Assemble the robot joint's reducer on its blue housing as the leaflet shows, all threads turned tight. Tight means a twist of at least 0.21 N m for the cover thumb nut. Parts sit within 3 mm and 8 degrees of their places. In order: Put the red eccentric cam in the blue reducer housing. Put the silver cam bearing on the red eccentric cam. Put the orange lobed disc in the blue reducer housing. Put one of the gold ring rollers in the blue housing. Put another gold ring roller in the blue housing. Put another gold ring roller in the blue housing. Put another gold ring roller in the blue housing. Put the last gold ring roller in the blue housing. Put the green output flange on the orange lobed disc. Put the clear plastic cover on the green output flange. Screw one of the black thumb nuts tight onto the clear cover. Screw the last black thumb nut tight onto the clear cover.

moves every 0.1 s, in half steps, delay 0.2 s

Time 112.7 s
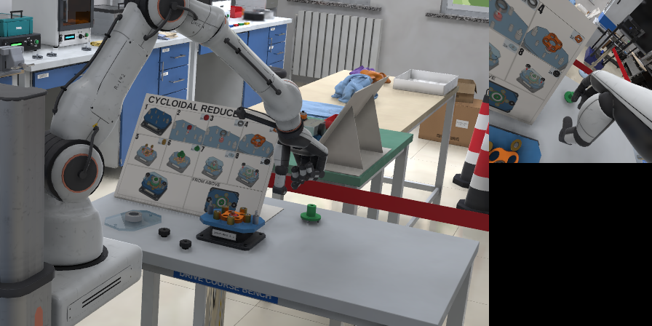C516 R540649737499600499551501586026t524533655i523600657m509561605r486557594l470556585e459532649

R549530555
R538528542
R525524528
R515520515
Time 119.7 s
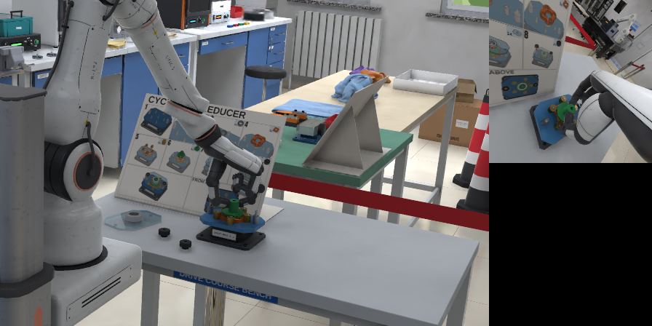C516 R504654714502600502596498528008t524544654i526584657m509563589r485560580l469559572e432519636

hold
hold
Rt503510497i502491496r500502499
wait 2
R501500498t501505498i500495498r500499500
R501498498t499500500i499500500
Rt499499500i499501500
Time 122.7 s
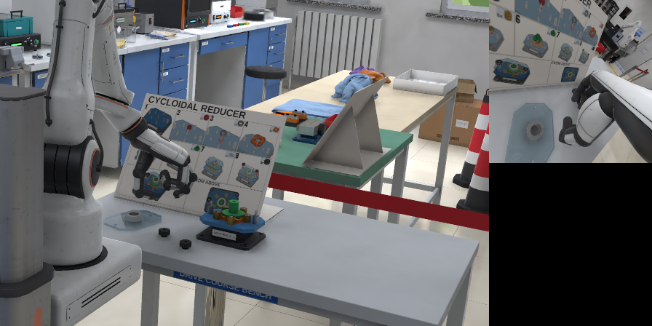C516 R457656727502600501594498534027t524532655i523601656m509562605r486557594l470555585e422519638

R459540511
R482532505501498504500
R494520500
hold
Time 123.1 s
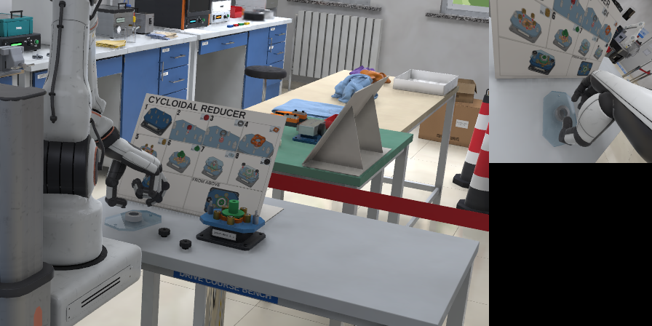C516 R443665731502600500594499535027t524532655i523601656m509562605r486557594l470555585e418522648

hold
hold
hold
R501512498500498500500
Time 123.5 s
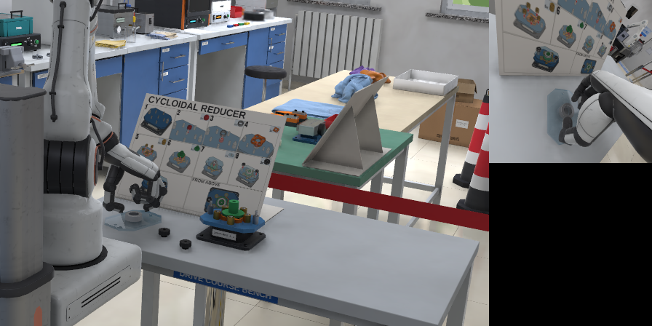C516 R442667731500600500593500536027t524532655i523601656m509562605r486557594l470555585e418522650

R501524498
R501526498
R501518498
R501510498
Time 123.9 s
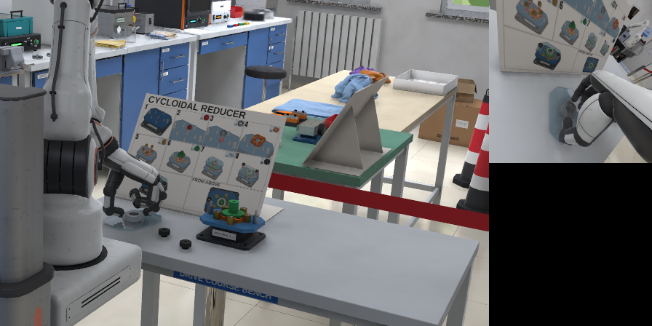C516 R442671731500600500593500537027t524532655i523601656m509562605r486557594l470555585e418523652

hold
R501504498500498500500
Ri500501501
hold
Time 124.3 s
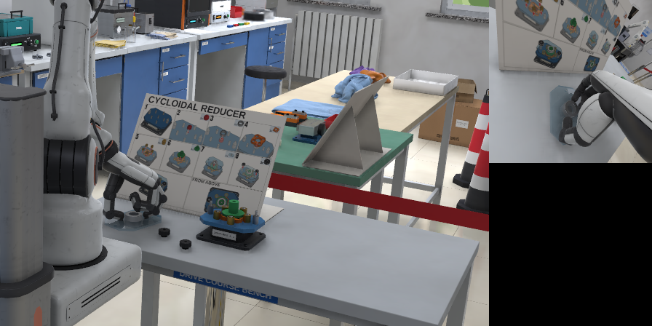C516 R442672731500600500593500537027t524532654i524600655m509562605r486557594l470555585e418524654

hold
R501500498t500507500i500496501
hold
R501500498
Rt500499500i500496501
Rt500500499i500498500
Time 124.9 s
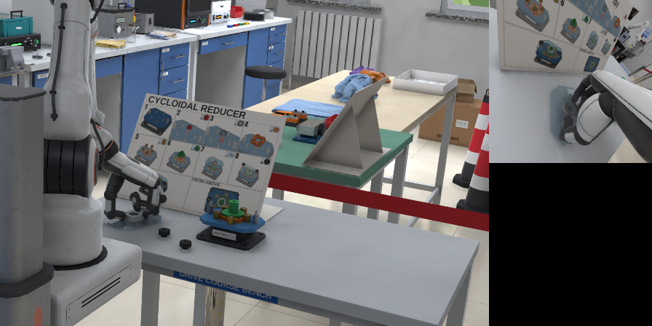C516 R442672731500600501593499537022t524536655i524598656m509562605r486557594l470555585e418524654

Rt501507498i501493498m500500497r500500497l500501497
Rt501514496i502489496m500500495r500500496l501500496
Rt501515495i502487495r500500496l501501496
R501494498t501515495i502486495m500500495r500500496l501501496
R503470497m500500496r500500496
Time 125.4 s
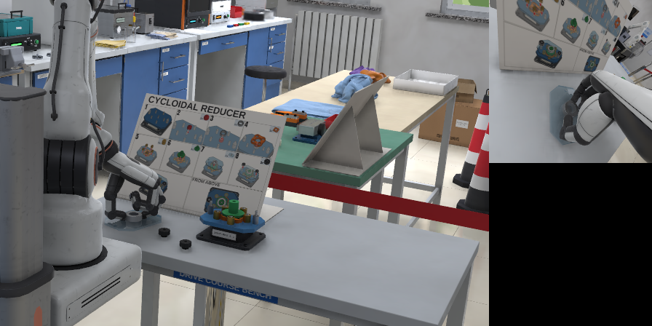C516 R442672731500600500593500537019t524538654i524595656m509562601r486557591l470556582e418524654

R505438495500502500500m500500496r500500496l500501497
R517408492500510500500m500500496r500501496l500501497
R534398489500522500500m500500496r500501496l500501497
R559416482499536502500m500500496r499501496l500501497
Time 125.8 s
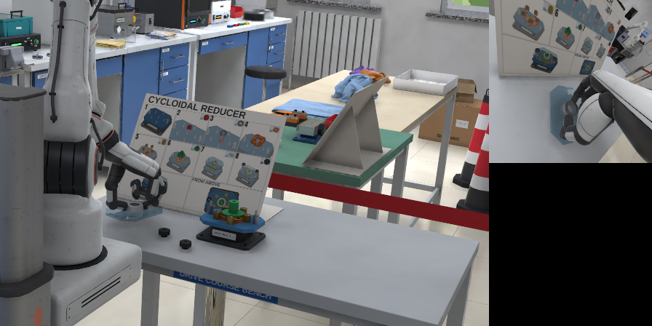C516 R443663731501600501593499536018t524539654i524595656m509562596r486557586l470557577e418522648

R580448475498548501500m501501496r499501496l500501497
R593470474498558499500
R595486473498560499500m500502497r500502498l500501498
R598492470498562499500
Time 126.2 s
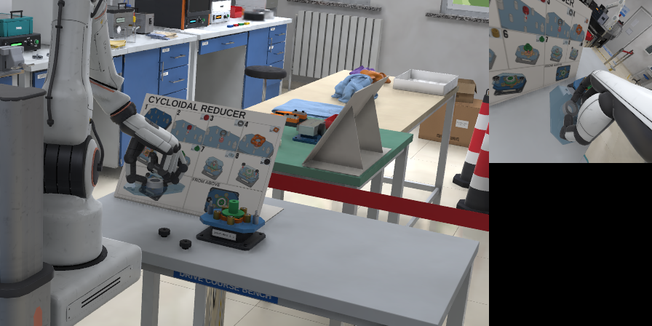C516 R457648727500600501600500506019t524539654i524595656m509562591r486559581l469559573e421519638

R598492470499562498500
R598490472499560498500
R596490471499558498500
R587492473499554498500
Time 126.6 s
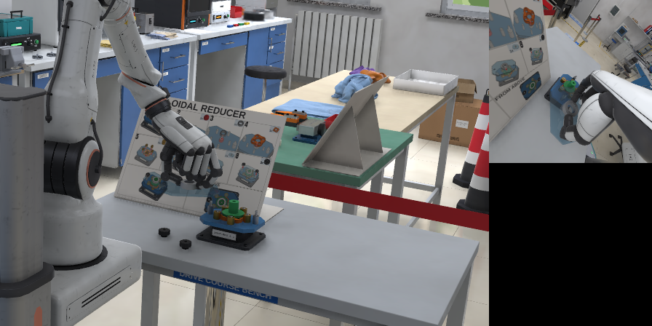C516 R478646721499600501592501461019t524539654i524595656m509564589r486560580l469560572e426521645

R577494476499548498500
R564498481499540498500r499501499
R551504483499532498500
R532512488499520498500
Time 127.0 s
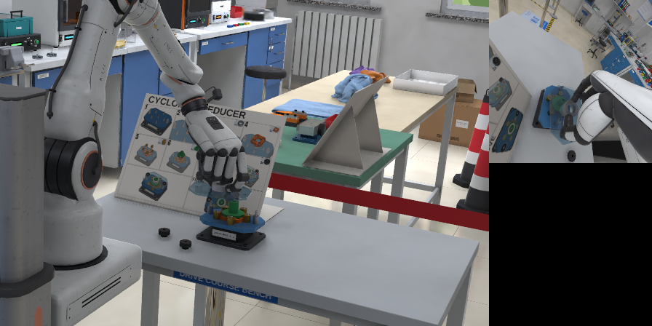C516 R496644716499600501570501429019t524539654i524595656m509564589r486560580l469560572e435525653

R519518493498512499500
R507512496
R503502497501502498500
hold
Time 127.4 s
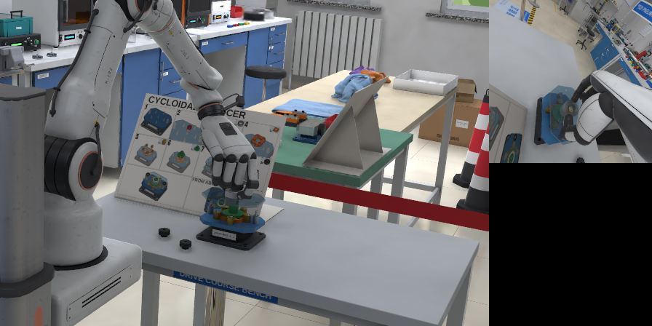C516 R502647714499600500559500420019t524539654i524595656m509564589r485561579l469560572e440528658

hold
hold
R500498500498500499500
R499500502496502499500
R498504501
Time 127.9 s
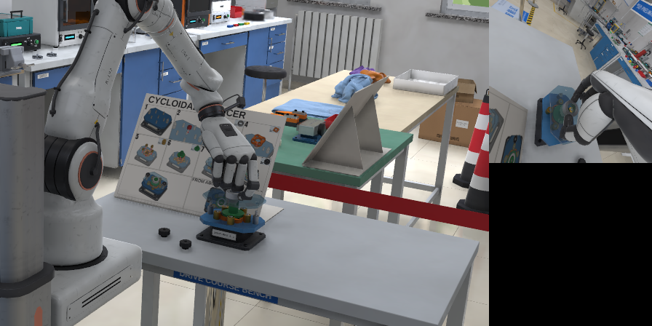C516 R503647714500600500559500419019t524539654i524595656m509564589r485561579l469560572e441529658

R498504499
R501504498
R501508498
R501510498
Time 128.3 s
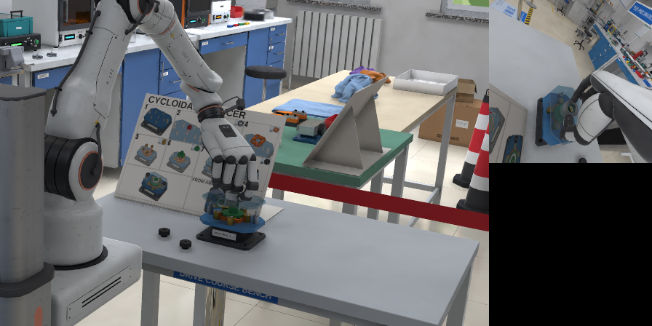C516 R503648714501600498558498419019t524539654i524595656m509564589r485561579l469560572e441530660

R499512498
R499512496
R499512498
R499512498
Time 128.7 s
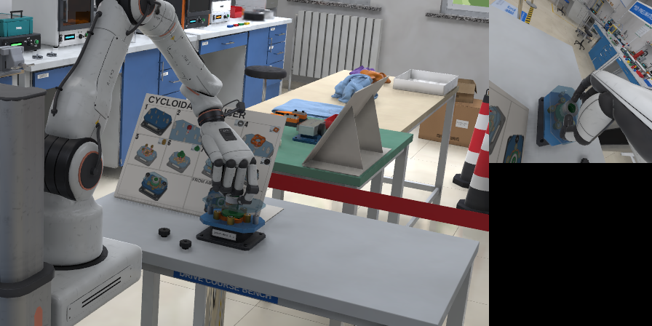C516 R503651714501600499558498419019t524539654i524595656m509564589r485561579l469560572e442530661

R499512498
R501508498
R501504498
hold
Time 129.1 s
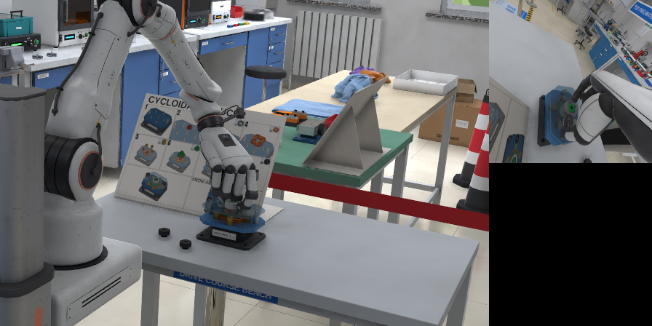C516 R503654714501600498558498419019t524539654i524595656m509564589r485561579l469560572e442531662

hold
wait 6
R499498496
hold
hold
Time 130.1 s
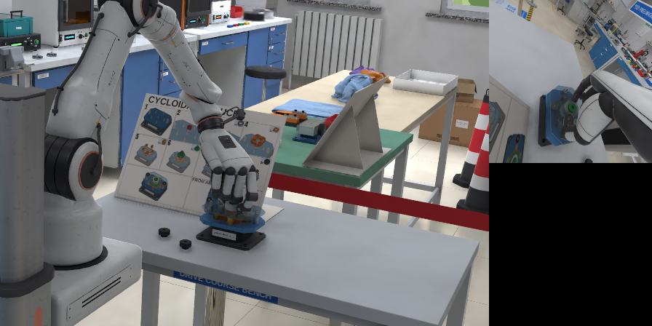C516 R503655714501600499558499419019t524539654i524595656m509564589r485561579l469560572e442532663

hold
R499500498t501507498i501493497
Rt501500500i500499500
R499498498t500499500i500501500
Rt500499500i500501500
Rt500498500i500502500
Rt499497500i499503500
Rt499496501i499504500
Rt499498500
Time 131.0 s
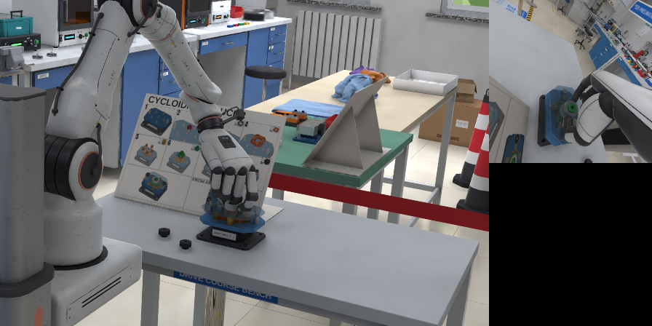C516 R503655714501600499558499419024t524536654i524597656m509564589r485561579l469560572e442531663

hold
Rr501500500l499500500
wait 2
R501488498
R501468498i500499500r499500500l501500500
R499450498i500499500m500498506r499500504l501500503
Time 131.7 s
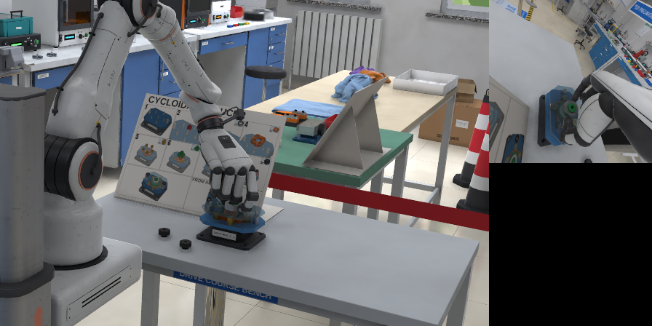C516 R503655714501600499558498419028t523533654i523601656m509564589r486561579l468560572e442531663

R499446498t501500500i500500501m500497510r499498505l502497506
R501454498i500501500m500498512r500497510l502497509
R501468498m500500509l501498504
R501480498m500501506r500500505l500500502
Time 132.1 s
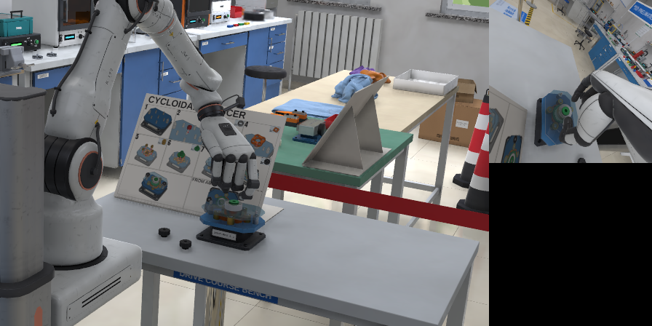C516 R502646714501600499558499419027t523533654i523600656m509562594r486560583l468559575e440529659

Rt500499500r500500503l500500502
Rm500500502r500500503
Rr500500503l501500502
Rm500500501r500500502l501500502
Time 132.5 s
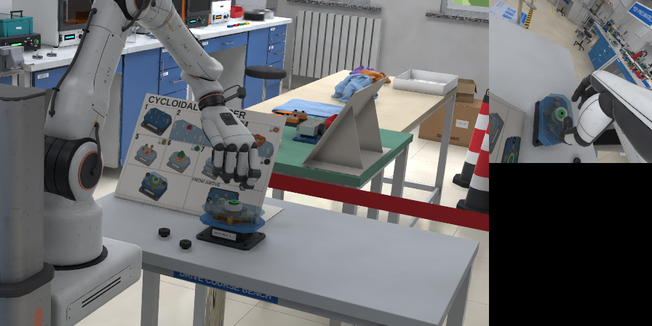C516 R503641714501600499558499419027t523533654i523601656m509562604r486558590l469557580e440528657

Rt500499501i500502503m500500501
Rt500492511i500511514m499501517
Rt501477521i502529521m498520549
Rt502462520i507539517m499552566l500499501
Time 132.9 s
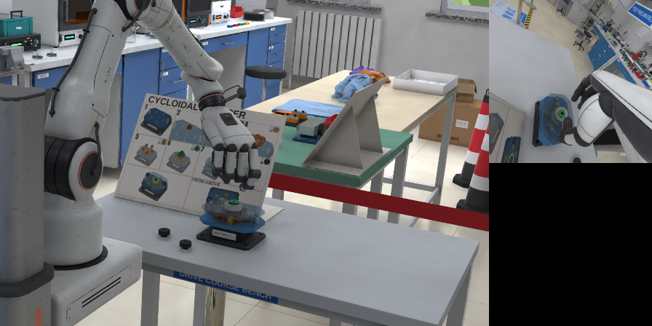C516 R503641714501600499558498419029t523531655i523603658m509562606r486558594l470556583e440528657

Rt499462509i507529507m501582551
Rt497476499i504516499m502568522
Ri505506498m501533502
Ri504504499m501511500
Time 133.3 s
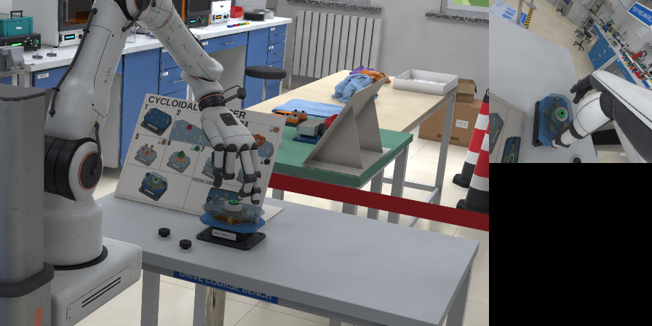C516 R503641714501600499558498419124t524490677i530644678m508627678r486558594l469555584e440528657

hold
Rt500499500
Rm500501500
hold
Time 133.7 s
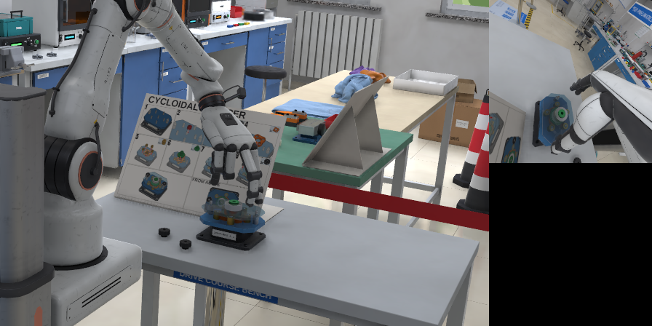C516 R503641714501600499558498419136t521485675i534649677m509648678r486558594l469555584e440528657

R492498498500496500500t500512502i500494501m500495500
R478496496500488500500t500518502i500489501m500489500
R464494494500478500500t500516501i500487501m500489500
R457492492500474500500t500511500i500489500m500489500
R454492493500472500500t500510500i500489500m500489500
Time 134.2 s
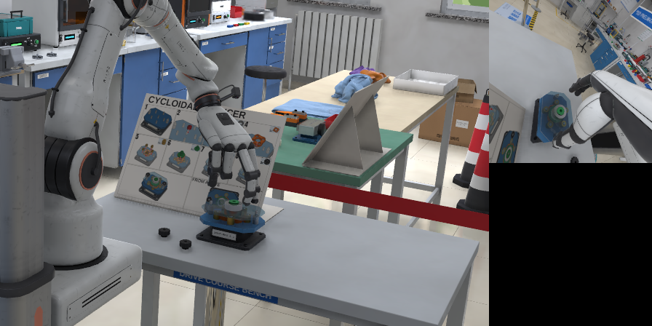C516 R500641714501600498564498423121t522498677i534640678m509641678r486558594l469555584e438527656

R454494493502472501500t500514500i500489500m500489500
R454494493502472501500t500513500i500489500m500488500
R455494491500470500500t500510500i500489500m500488500
R457494492499472502500t500508500i500489500m500488500
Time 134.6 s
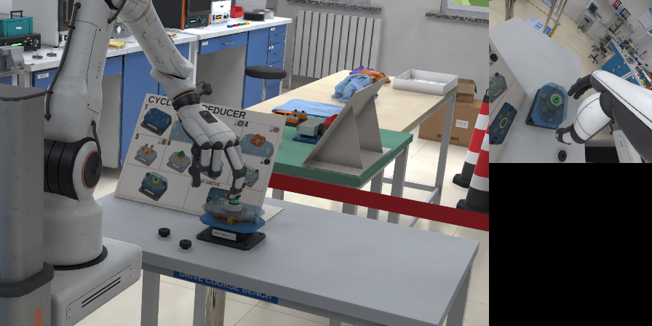C516 R489640713501600499579499438092t521513677i534625678m509628678r486558594l469555584e432522647

R454494493501472502500t500508500i500489500m500488500
R454492493502472501500t500508500i500488500m500488500
R454492493500472500500t500497500i500499500m500498500
R456494494499472502500t500503499i500497499m500497499r500500499l501500499
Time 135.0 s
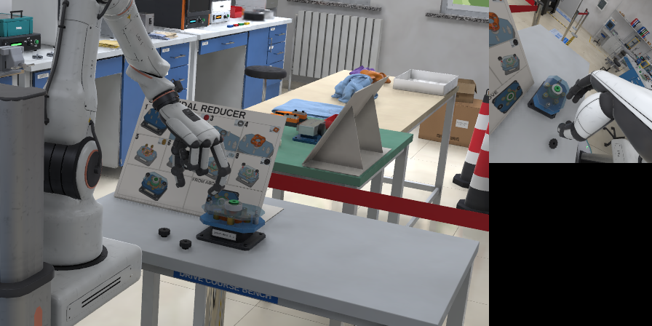C516 R479639711501600500591499458066t521524677i534611678m509612678r486558594l469555584e426519638

R456494494501472502500t500500499i500497500m500497500r500499500l501500500
R458494494501472502500t500504500i500495500m500495500
R458494494499472502500t500504500i500496500m500496500r500500501l500500501
R466496495499478502500
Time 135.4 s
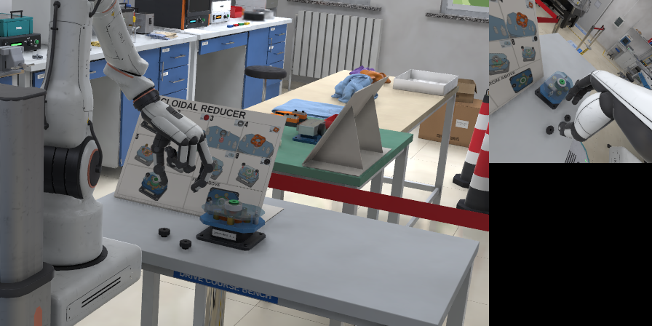C516 R469637710501600500598499478059t522526676i534606678m509607678r486557593l470555584e423517628

R478496496501486502500t500506499i500496499m500496499r500500499l500500499
R488498497501492502500t500500501i500499500m500499500r500500499l501500500
Rt500503500i500499500m500498500
Rt500499501i500502501m500501501r500500501
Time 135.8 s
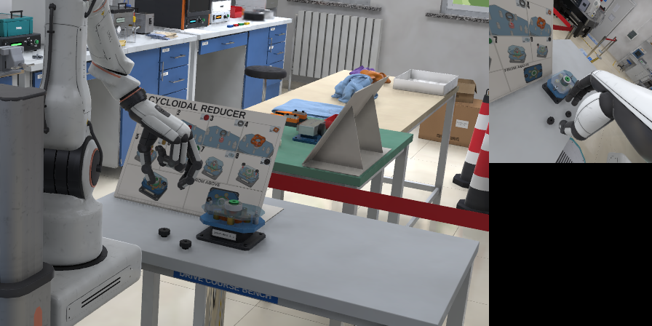C516 R463637710501600501600499493050t522531676i533602677m509602677r486557594l470555584e421516620

Rm500501500
Ri500501500
Rt500499500
hold
R502498501
hold
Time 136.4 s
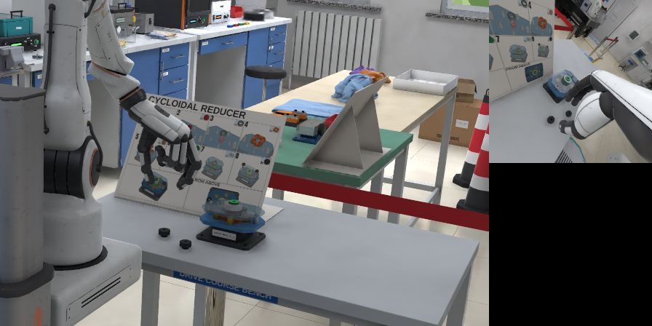C516 R462637710500600501600500494052t521530677i534603678m509603678r486557594l470555584e421516620

hold
hold
R501504498
R501516498e499516502
R500530500e500532500
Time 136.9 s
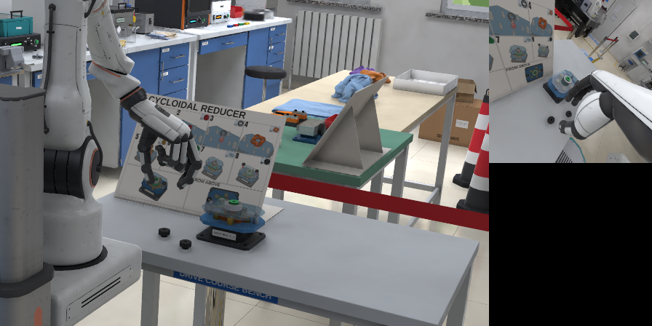C516 R463637710500600501600500494052t521530677i534603678m509603678r486557594l470555584e421516620

R500542500e499542502
R500550500e500542506
R501550498e500542506
R501542498e500540500
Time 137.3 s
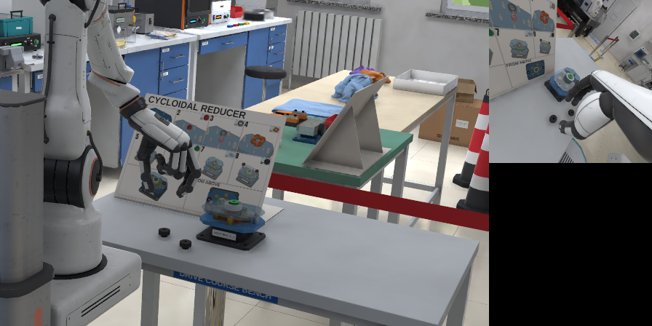C516 R462643710500600501600500494052t521530677i534603678m509603678r486557594l470555584e421522620

R501536498e501540498
R501536498e500540500
R500538500e500540500
R500536500e500540500
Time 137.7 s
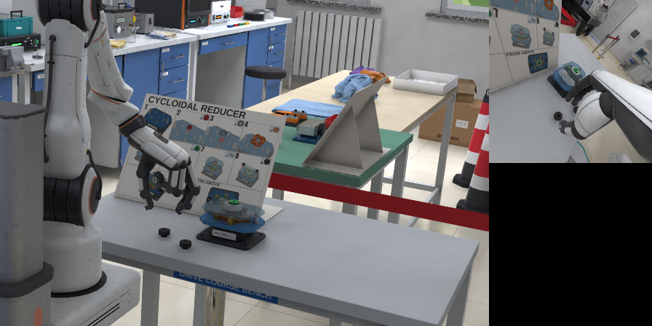C516 R462652710500600501600500494052t521530677i534603678m509603678r486557594l470555584e421531621

R501530498e500540494
R502514499e498530491
hold
hold
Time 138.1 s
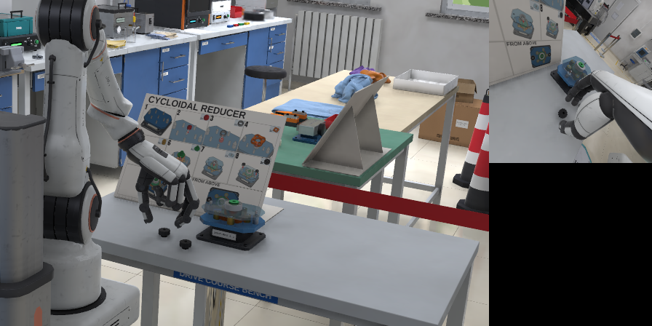C516 R462661710500600500600500494052t521530677i534603678m509603678r486557594l470555584e421540621

hold
hold
R501516498t500502500i500499500m500499500
R501530496498500501500t500506500i500495500m500495500
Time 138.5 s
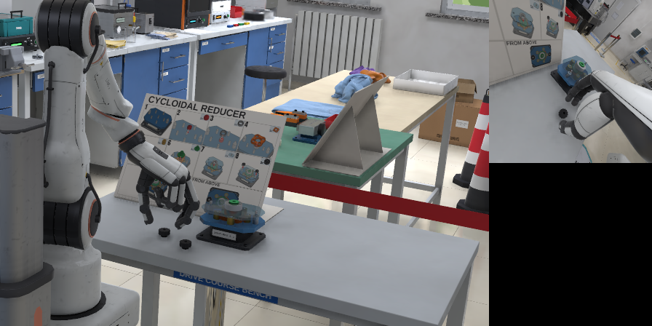C516 R463661710500600501600500494052t521530677i534603678m509603678r486557594l470555584e421541620

R501530496
R501522498t500505500i500495500m500495500
R500512500t500505500i500495500m500495500
Rt500505500
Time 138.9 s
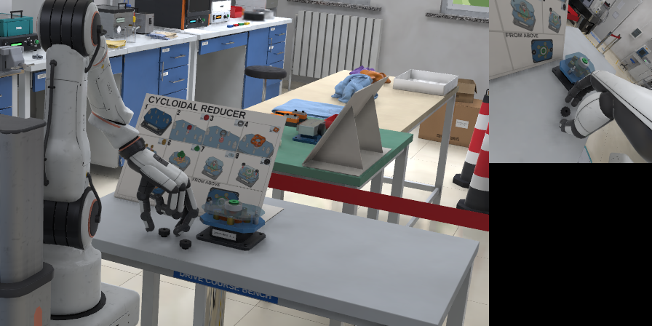C516 R463666709500600499600500494044t522534677i534599678m509599678r486557594l470555584e421542623

Rt500505500i500495500m500495500
Rt500506499i500495500m500495500
Rt500506499i500495500m500495500
Rt500505500i500495500m500495500
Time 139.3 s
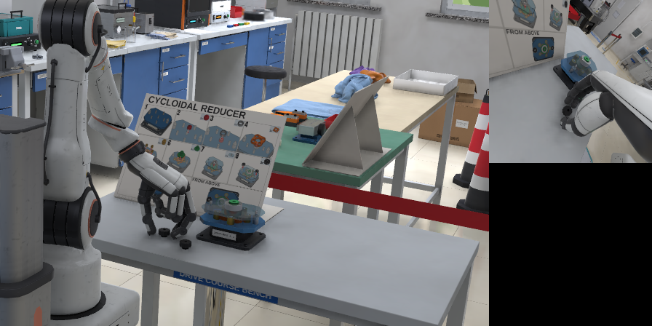C516 R462668710499600499600501494034t521539677i534594678m509594678r486557594l470555584e422542624

Ri500495500m500495500
Rt500503500i500495500m500495500
R501502498t500498500i500501500m500495500
Rt500504499i500497499m500499499
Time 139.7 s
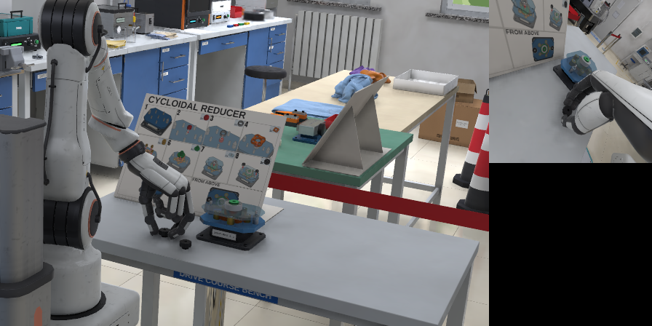C516 R463668710500600500600500494023t521544677i534589678m509588678r486557594l470555584e422542624

Rt501511497i499494498m500497498r500501497l500501498
Rt501519495i499491497m499495497r500500496l501500496
R501496498t502520494i498490497m499493497r500500496l501500496
R502474499r500500496l501501496
